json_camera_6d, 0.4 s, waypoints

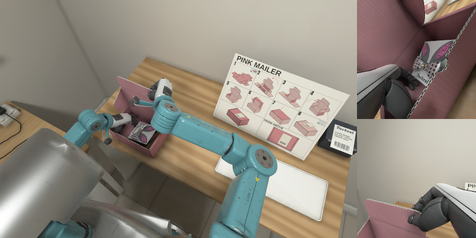R -95 -96 786, -52 2 86, 47 -83 30, 0, tips 16 39 124, 21 51 126, 6 51 124. L -233 49 1010, 2 50 87, -71 62 -34, 63, tips 14 -7 124, 21 -85 125, 4 -85 126. Base. Camera 873, -6 -55 -83
{"right": {"position": [-0.095, -0.096, 0.786], "rotation": [-0.716, -0.558, -0.420, 0.471, -0.830, 0.299], "gripper": 0.000, "thumb": [0.016, 0.039, 0.124], "index": [0.021, 0.051, 0.126], "middle": [0.006, 0.051, 0.124]}, "left": {"position": [-0.233, 0.049, 1.010], "rotation": [0.702, 0.608, -0.371, -0.712, 0.616, -0.338], "gripper": 0.063, "thumb": [0.014, -0.007, 0.124], "index": [0.021, -0.085, 0.125], "middle": [0.004, -0.085, 0.126]}, "base": [0.000, 0.000, 0.000]}

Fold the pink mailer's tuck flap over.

{"right": {"position": [-0.102, -0.084, 0.784], "rotation": [-0.813, -0.366, -0.453, 0.406, -0.914, 0.011], "gripper": 0.000, "thumb": [0.020, 0.072, 0.106], "index": [0.019, 0.026, 0.112], "middle": [0.005, 0.042, 0.119]}, "left": {"position": [-0.233, 0.057, 1.019], "rotation": [0.699, 0.610, -0.373, -0.714, 0.616, -0.331], "gripper": 0.061, "thumb": [0.015, -0.009, 0.124], "index": [0.021, -0.085, 0.125], "middle": [0.004, -0.085, 0.126]}, "base": [0.000, 0.000, 0.000]}
